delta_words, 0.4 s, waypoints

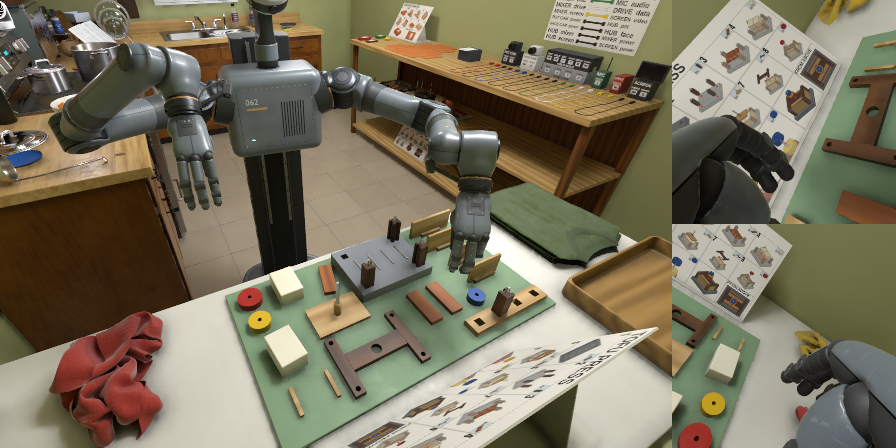R -254 365 613, 0 100 0, 31 0 -95, 96, tips 17 -13 122, 29 106 123, 6 107 125, -18 107 121. L 253 499 553, 0 100 1, 14 -1 99, 50, tips 16 -14 123, 27 -80 125, 6 -80 125, -13 -40 67. Camera 672, 0 60 80, 100 0 0

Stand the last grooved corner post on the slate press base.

R right 0 L right 86 down 25 near 21 tipnear 1 ccw 26 open 1t500500500i500500500m500501500r500500500
